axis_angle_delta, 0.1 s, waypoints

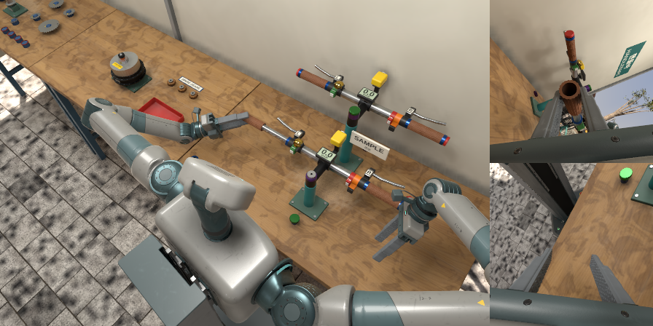R 412 -252 171, -47 19 -86, 83 43 -36, 71. L 495 410 170, 76 -62 19, -26 -3 97, 32. Base. Camera -108 -372 1279, 34 47 -82, 73 -68 -9

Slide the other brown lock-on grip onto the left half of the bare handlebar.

right position: 0.0 0.0 0.0; rotation: 0.98 0.18 -0.05 0.1
left position: 0.0 -0.2 0.0; rotation: 0.89 0.29 -0.35 0.6; gripper: 0.0
base: 0.0 0.0 0.0
